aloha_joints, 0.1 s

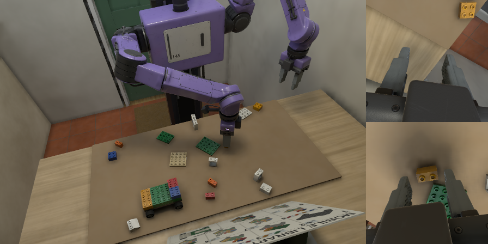R joints 102 7 64 84 -51 -79 33, 485 31 54, 0 0 -100, 87 -49 0, 49. L joints 169 6 -12 126 8 -50 -69, 396 328 177, 0 0 -100, -95 -30 0, 48. Torso joints 700. Base. Camera 1011 -232 754, -69 13 -71, 28 96 -10
[2.952, 0.109, -0.218, 2.193, 0.132, -0.866, -1.199, 0.52, 1.784, 0.122, 1.111, 1.467, -0.898, -1.387, 0.571, 0.52, 0.700, 0.000, 0.000, 0.000]

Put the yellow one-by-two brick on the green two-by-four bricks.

[2.951, 0.109, -0.218, 2.192, 0.132, -0.867, -1.199, 0.52, 1.772, 0.115, 1.101, 1.459, -0.911, -1.371, 0.575, 0.52, 0.700, 0.000, 0.000, -0.001]
